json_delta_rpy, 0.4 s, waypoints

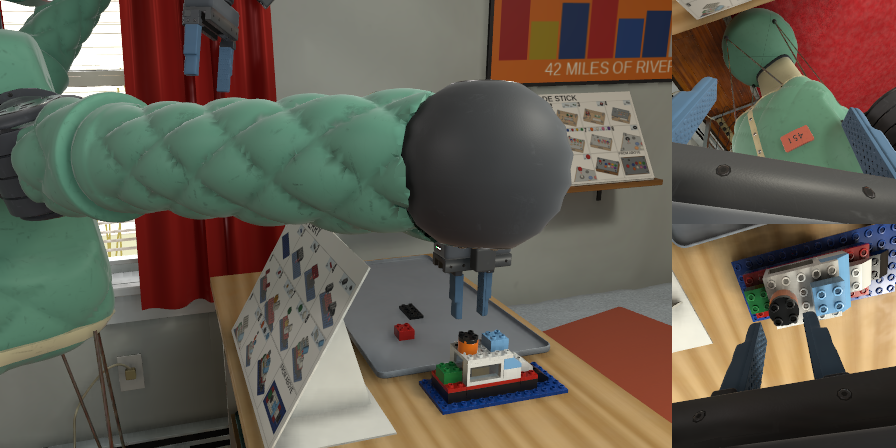R 637 -415 950, 0 0 -100, 94 -35 0, 33. L 364 -90 1311, -21 -15 -97, -72 -65 26, 110. Base. Camera -42 -1020 1336, 55 79 -27, 82 -58 -2

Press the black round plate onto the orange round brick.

{"right": {"position": {"x": -0.3, "y": 0.1, "z": 76.1}, "grip": 0.92}, "left": {"position": {"x": -0.4, "y": -0.1, "z": -0.5}}}
